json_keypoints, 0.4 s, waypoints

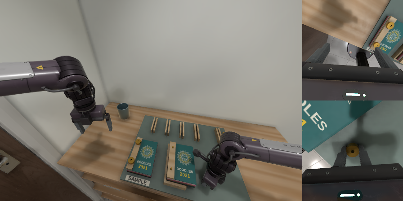R 306 -294 29, 0 1 -100, 69 -72 0, 29. L 481 198 264, 0 0 -100, 0 -100 0, 110. Base. Camera 142 -10 659, 80 -9 -60, -11 -99 0
{"right": {"points": [306.0, -294.8, 148.7, 289.0, -276.5, 28.8, 322.6, -311.8, 28.6]}, "left": {"points": [481.5, 198.0, 383.6, 481.1, 133.3, 263.5, 481.2, 263.3, 263.7]}, "base": [0.0, 0.0, 0.000]}

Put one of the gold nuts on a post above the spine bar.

{"right": {"points": [307.8, -287.1, 186.3, 288.3, -274.7, 66.5, 326.3, -297.6, 66.1]}, "base": [-0.2, -0.1, 0.000]}
